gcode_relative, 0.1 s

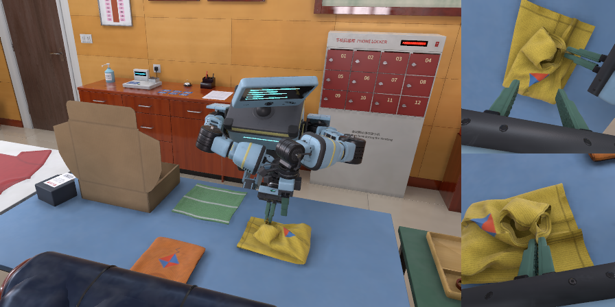R 562 127 804, 71 -1 -71, -1 -100 0, 4. L 625 192 915, 1 0 -100, -100 -7 -1, 60. Base. Camera 1581 301 1536, -87 -28 -41, -31 95 1

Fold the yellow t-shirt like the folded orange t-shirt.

T1 G91 G1 X-3.6 Y-1.7 Z0.8 A0.0 B0.0 C0.0 S5.7
T2 G91 G1 X3.0 Y-3.6 Z-2.7 A-0.1 B-0.2 C3.3 S60.2
